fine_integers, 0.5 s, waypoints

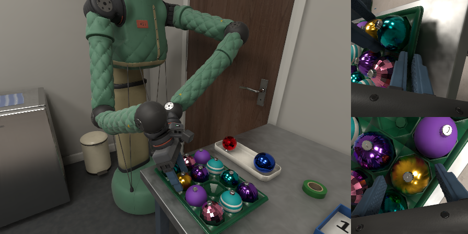R 836 -397 49, 35 24 -91, 56 -83 0, 74. L 736 -336 33, 64 -54 -55, -59 11 -80, 8. Camera 1166 -737 454, -67 63 -40, 68 73 2
83596,-39672,4946,-28152,-8698,-6283,7371,73585,-33577,3292,-14061,21261,-13278,836

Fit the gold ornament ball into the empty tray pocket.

83759,-39541,4400,-28146,-8687,-6273,7071,73581,-33565,3237,-14127,21303,-13255,708
